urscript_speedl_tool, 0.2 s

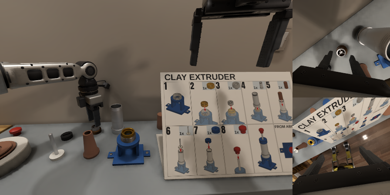R 155 10 237, 0 100 0, 98 0 -21, 110. L -220 263 433, -1 100 0, 72 0 -69, 54. Base. Head 12 20. Camera 319, 0 35 94, 100 0 0

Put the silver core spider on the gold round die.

speedl(in_tool([0.000, 0.000, 0.000, 0.00, 0.00, 0.00]), a=5) # right
rq_move(0) # right
speedl(in_tool([0.002, -0.002, 0.059, 0.00, 0.00, 0.00]), a=5) # left
rq_move(131) # left
set_base([0.000, 0.000, 0.00])
set_head([0.00, 0.00])
